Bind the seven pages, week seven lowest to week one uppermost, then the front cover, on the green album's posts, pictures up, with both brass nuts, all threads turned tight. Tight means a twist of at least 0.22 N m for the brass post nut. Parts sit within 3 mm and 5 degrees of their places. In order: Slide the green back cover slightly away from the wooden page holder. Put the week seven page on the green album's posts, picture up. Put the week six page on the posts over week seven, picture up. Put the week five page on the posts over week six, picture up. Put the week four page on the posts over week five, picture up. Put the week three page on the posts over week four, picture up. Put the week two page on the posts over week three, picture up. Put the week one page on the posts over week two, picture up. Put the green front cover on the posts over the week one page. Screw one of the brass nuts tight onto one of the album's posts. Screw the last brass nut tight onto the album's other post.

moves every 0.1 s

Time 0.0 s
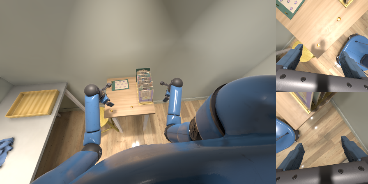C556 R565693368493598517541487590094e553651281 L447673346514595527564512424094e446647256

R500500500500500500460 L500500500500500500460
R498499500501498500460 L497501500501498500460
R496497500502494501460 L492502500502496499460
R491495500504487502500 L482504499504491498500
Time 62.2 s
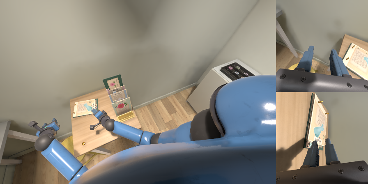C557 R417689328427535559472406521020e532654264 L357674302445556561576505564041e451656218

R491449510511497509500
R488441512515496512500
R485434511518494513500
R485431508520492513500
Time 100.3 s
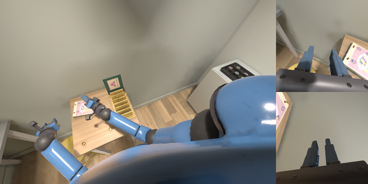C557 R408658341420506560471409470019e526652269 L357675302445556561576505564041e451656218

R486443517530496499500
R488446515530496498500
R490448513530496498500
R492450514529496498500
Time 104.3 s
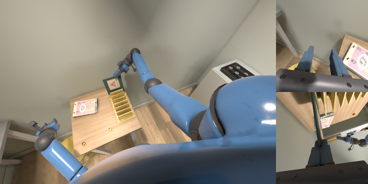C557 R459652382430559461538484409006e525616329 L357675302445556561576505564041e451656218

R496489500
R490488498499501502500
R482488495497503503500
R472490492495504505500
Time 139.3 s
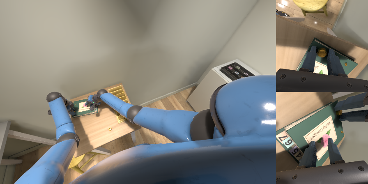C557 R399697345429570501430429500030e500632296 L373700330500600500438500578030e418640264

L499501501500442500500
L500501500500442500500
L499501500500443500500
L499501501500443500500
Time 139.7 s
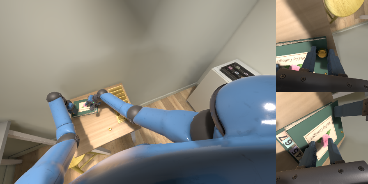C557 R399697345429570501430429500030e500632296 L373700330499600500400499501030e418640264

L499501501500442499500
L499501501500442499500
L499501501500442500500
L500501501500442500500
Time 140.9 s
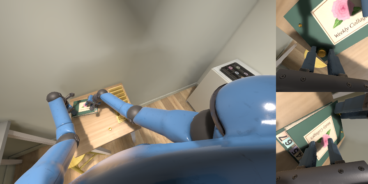C557 R399697345429570501430429500030e500632296 L373700330500600500588500453030e418640264

L499501501500443500500
L499501501500443500500
L499501501500450500500
L499501501500460500500
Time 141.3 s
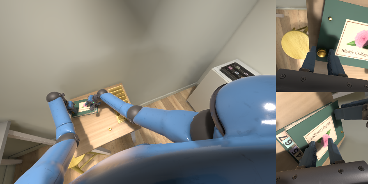C557 R399697345429570501430429500030e500632296 L373700330500600500595500530030e417640264

L500501501500477500500
hold
L499501501500499500500
hold
L499501500500501500469
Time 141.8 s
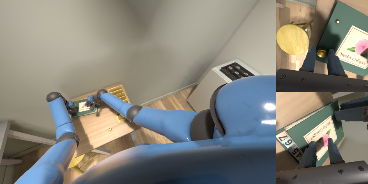C557 R399697345429570501430429500030e500632296 L373700330500600500590500543030e418640264

L500501500500503500500
L500501501500507500500
L499500501500520500500
L499500501500534500500
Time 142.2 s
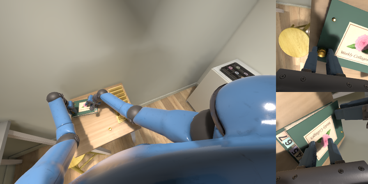C557 R399697345429570501430429500030e500632296 L373700330500600500594500534025e418640264

L499501501500546500500
L500501501500554500500
L500501501499557500500
L500501501499558500500
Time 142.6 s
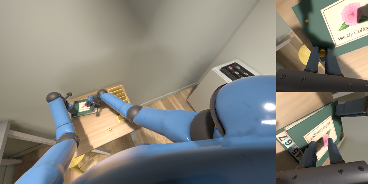C557 R400697345429570501430429500031e501632296 L373700330500600500588500452019e418640264

L500501501500557500500
L500501501500558500500
L500500501499558500500
L500500501500558500500
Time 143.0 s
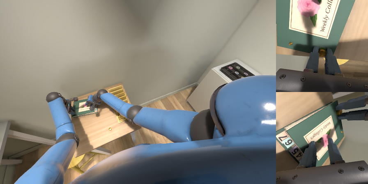C557 R400697345429570501430429500030e501632296 L373700330500600500529500404019e418640264

L500500501500558500500
L500500501500555501500
L500500500500541501500
L500500500500527500500
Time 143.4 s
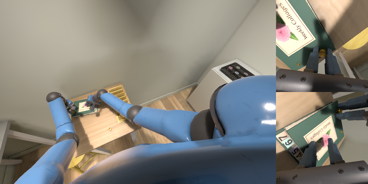C557 R400697345429570501430429500030e501632296 L373700330500600500449500414019e418640264

L500500500500521500500
L500500500500519500500
L500500500500519500500
L500500500500521500500
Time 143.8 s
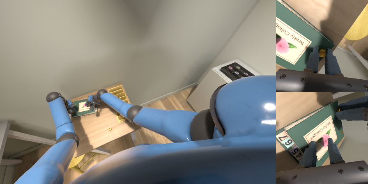C557 R400697345429570501430429500030e501632296 L373700330500600500421500438019e418640264

L500500500500535500500
L500500500500547500500
L500500500500540500500
L500500500500527500500
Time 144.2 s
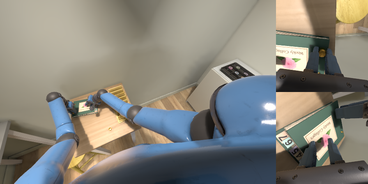C557 R399697345429570501430429500030e501632296 L373700330500600500400500491019e418640264

L500500500500520500500
L500500500500519500500
L499500500500519500500
L499500500500522500500
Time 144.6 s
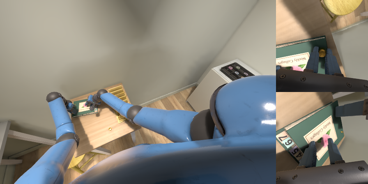C557 R400697345429570501430429500030e501632296 L373700330500600500402500522019e418640264

L499500500500535501500
L499500500500550501500
L499500500500556500500
L499500500500557501500
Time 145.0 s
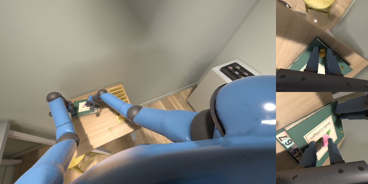C557 R399697345429570501430429500030e500632296 L373700330500600500438500578019e418640264

L499500500500558501500
L499500500500558500500
L499500501500557500500
L499500501500556501500
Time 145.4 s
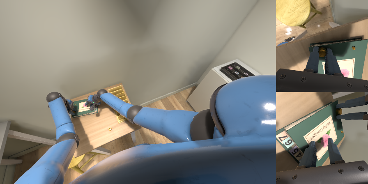C557 R399697345429570501430429500030e500632296 L373700330500600500511500599019e418640264

L499500501500550500500
L499500501500540500500
L499500501500523500500
L499500501500508500500
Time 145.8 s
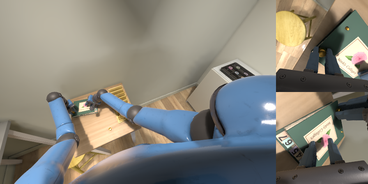C557 R399697345429570501430429500030e500632296 L373700330500600500572500569019e418640264

hold
hold
L499500501500497500510
L499500501500493500500
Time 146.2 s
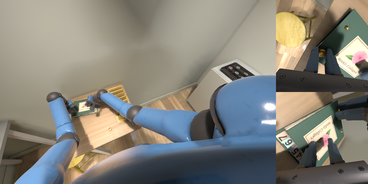C557 R399697345429570501430429500030e500632296 L373700330500600500572500570019e418640264

L499500501500480500500
L499500501500466500500
L499500501500454500500
L500501501500446500500
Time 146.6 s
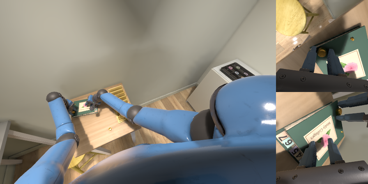C557 R399697345429570501430429500030e500632296 L373700330500600500531500595029e418640264

L500501501500443500500
L500502500500443500500
L499501500500442500500
L499501501500442500500
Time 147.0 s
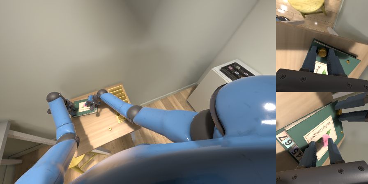C557 R399697345429570501430429500030e500632296 L373700330500600500447500584029e418640264

L499501501500442500500
L499501501500442500500
L499501501500443500500
L499501501500443499500
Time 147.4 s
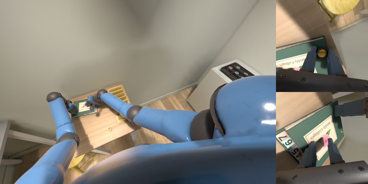C557 R399697345429570501430429500030e500632296 L373700330499600500401499512029e418640264

L500501501500442499500
L500501501500442500500
L500501501500442500500
L499501501500443500500
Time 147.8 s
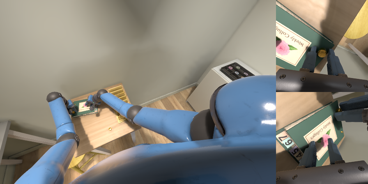C557 R399697345429570501430429500030e500632296 L373700330500600500428500431029e418640264

L499500500500442500500
L499500500500442500500
L499501501500443500500
L499501501500442500500
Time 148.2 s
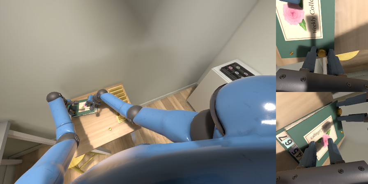C557 R399697345429570501430429500030e500632296 L373700330500600500508500400029e418640264

L499501501500442500500
L499501501500443500500
L500501501501442500500
L500501501501442500500
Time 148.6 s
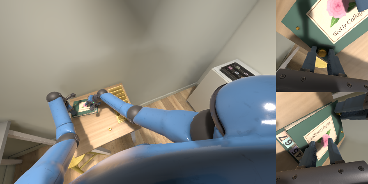C557 R399697345429570501430429500030e500632296 L373700330500600500582500443029e418640264

L499501501500442500500
L499501501500444500500
L499501501500451500500
L499501501500460500500
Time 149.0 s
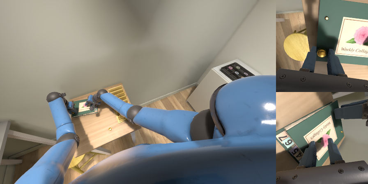C557 R399697345429570501430429500030e500632296 L373700330500600500597500523029e418640264

L499500501500477500500
L500501500500492500500
hold
hold
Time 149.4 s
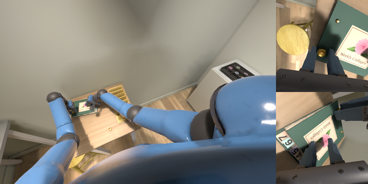C557 R399697345429570501430429500030e500632296 L373700330499600500590500543029e418640264

L499500501500503499470
L499500501500508499500
L499501501500520500500
L500501501500534500500
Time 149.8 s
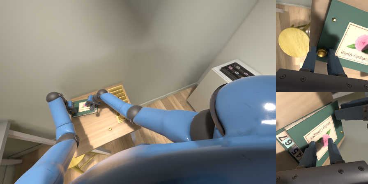C557 R399697345429570501430429500030e500632296 L373700330500600500596500528029e418640264

L500501501500546500500
L499501501500554500500
L500501501500557500500
L500501501500557500500
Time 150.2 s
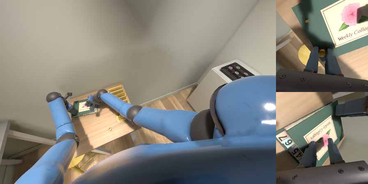C557 R399697345429570501430429500031e500632296 L373700330500600500588500453020e418640264

L500501501500558500500
L500501501500558501500
L500501501500558501500
L500501501500558500500
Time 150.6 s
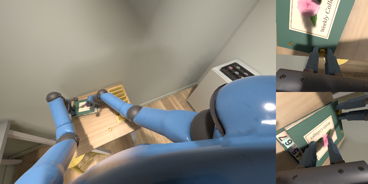C557 R400697345429570501430429500030e501632296 L373700330500600500519500402020e418640264

L500501501500558500500
L500501501500558500500
L500501501500558500500
L500501501500557500500
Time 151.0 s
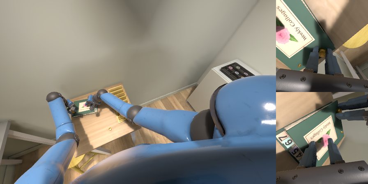C557 R399697345429570501430429500030e500632296 L373700330500600500435500424020e418640264

L500501501500557500500
L500501500500558500500
L500500500500558500500
L500500500500558500500
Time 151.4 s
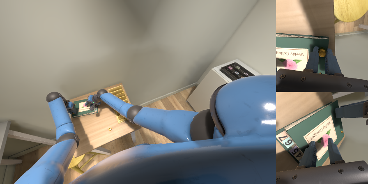C557 R399697345429570501430429500030e501632296 L373700330500600500400500502020e418640264

L500500500500558500500
L499500500500558500500
L499500501500557500500
L499500501500557500500
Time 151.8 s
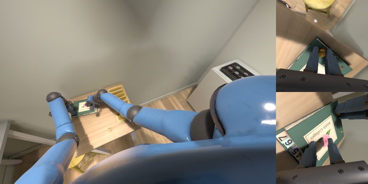C557 R399697345429570501430429500030e500632296 L373700330500600500438500578020e418640264

L499500501500558500500
L499500501500558500500
L499500501500557500500
L499500501500556500500
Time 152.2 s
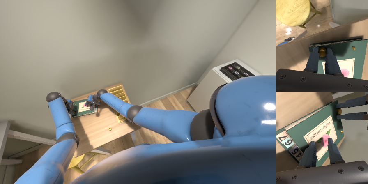C557 R399697345429570501430429500030e500632296 L373700330500600500522500598020e418640264

L499500501500550500500
L499500501500541500500
L499500501500523500500
L499500501500508500500
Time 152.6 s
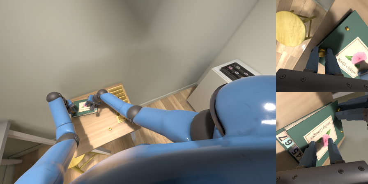C557 R399697345429570501430429500030e500632296 L373700330500600500572500569020e418640264

hold
hold
L499500501500497500510
L499500501500493500500
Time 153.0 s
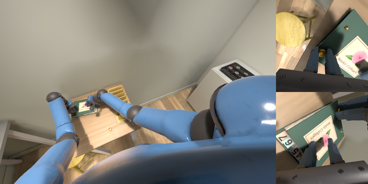C557 R399697345429570501430429500030e500632296 L373700330500600500572500570020e418640264

L499500501500480500500
L499500501500466500500
L500501500500454500500
L500502500500446500500
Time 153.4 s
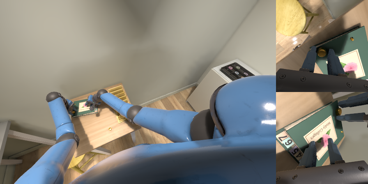C557 R399697345429570501430429500030e500632296 L373700330500600500531500595030e418640264

L500502501500443500500
L499501501500442500500
L499501501500442500500
L499501501500442500500
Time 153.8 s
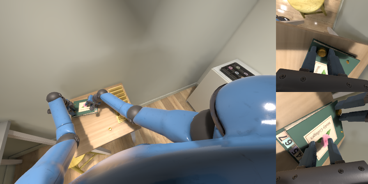C557 R399697345429570501430429500030e500632296 L373700330500600500447499584030e418640264

L500501501500442499500
L499501501500443499500
L499501501500443500500
L499500501500442500500
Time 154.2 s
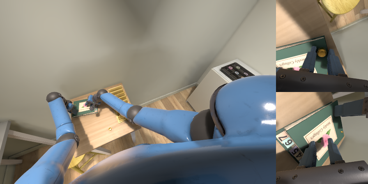C557 R399697345429570501430429500031e500632296 L373700330500600500401500512030e418640264

L500500500500442500500
L499501500500442500500
L499502501500442499500
L499501501500443499500
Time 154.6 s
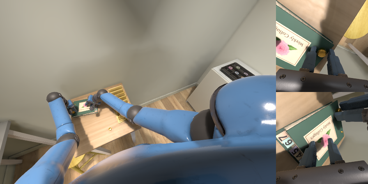C557 R399697345429570501430428500030e500632296 L373700330500600500428500431030e418640264

L500500501500443500500
L500501501500442500500
L499501501500442500500
L499501501500442500500
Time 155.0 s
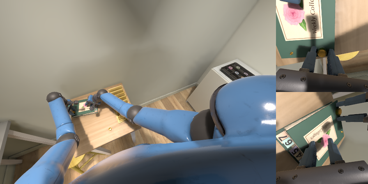C557 R399697345429570501430429500030e500632296 L373700330500600500508500400030e418640264

L499501501500442500500
L499501500500442500500
L499500501500443500500
L500501501500443500500
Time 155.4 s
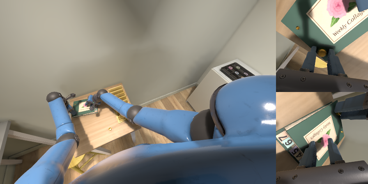C557 R399697345429570501430429500030e500632296 L373700330500600500582500443030e418640264

L500501501500442500500
L499501500500444500500
L499501501501450500500
L499501501500460500500
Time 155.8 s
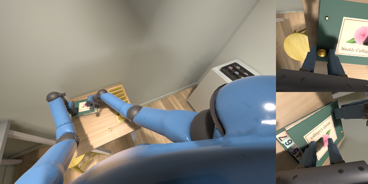C557 R399697345429570501430429500030e500632296 L373700330500600500597500523030e418640264

L500501501500477500500
hold
L499501501500499500500
hold
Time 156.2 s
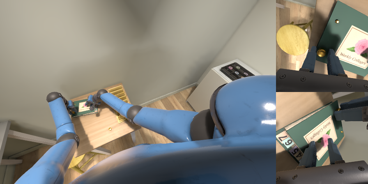C557 R399697345429570501430428500030e500632296 L373700330500600500590500543030e418640264

L499501500500501500470
L500501500500503500500
L500501501500507500500
L499501501499520500500
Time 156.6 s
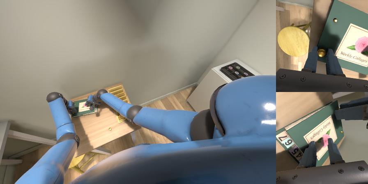C557 R399697345429570501430429500031e500632296 L373700330499600500594500534021e418640264

L499501501499534500500
L499501501500546500500
L500501501500554500500
L500500501500557500500
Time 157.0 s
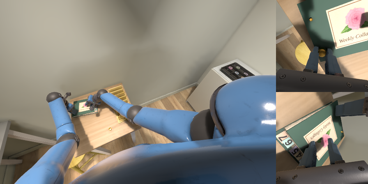C557 R399697345429570501430429500031e500632296 L373700330500600501593501463020e418640264

L500500501499558500500
L500500501499559500500
L500500501499556500500
L500500501499542499500
